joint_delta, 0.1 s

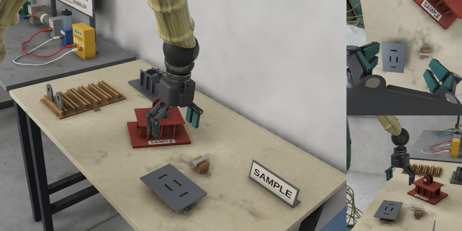R joints 170 31 -27 128 -41 -35 -56, 475 -526 174, 0 1 -100, 83 -55 -1, 112. Torso joints 666. Base. Camera -286 -851 708, 79 34 -51, 44 -90 8

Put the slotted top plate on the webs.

R495490431516517551372500 B500500500
